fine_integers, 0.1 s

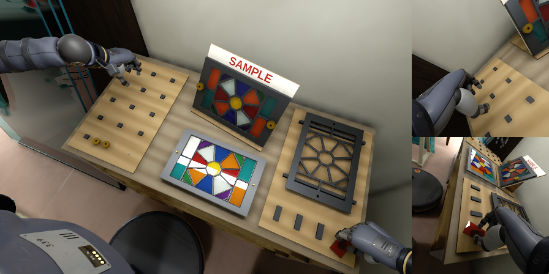R 456 -506 34, -1 0 -100, 28 96 0, 8, tips 15 32 123, 16 65 124, 7 44 68, -10 40 60, -21 40 55. L 550 304 113, 0 0 -100, -100 3 0, 25, tips 15 -19 124, 15 -75 126, 6 -43 74, -10 -40 66, -21 -39 59. Base. Camera 270 -194 708, 34 25 -91, 54 -84 -3
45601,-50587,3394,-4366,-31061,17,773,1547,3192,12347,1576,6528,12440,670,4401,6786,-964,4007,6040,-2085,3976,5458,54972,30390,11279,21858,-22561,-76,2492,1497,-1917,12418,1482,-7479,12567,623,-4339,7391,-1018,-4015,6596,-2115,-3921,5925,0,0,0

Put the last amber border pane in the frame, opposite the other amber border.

45613,-50593,3678,-4372,-31065,17,0,1636,4078,12152,1658,5713,12249,670,4401,6486,-965,4107,5740,-2085,3976,5258,54965,30395,11289,21858,-22562,-73,2494,1508,-1925,12419,1474,-7479,12567,619,-4352,7416,-1025,-4070,6640,-2161,-3903,5926,1,0,3
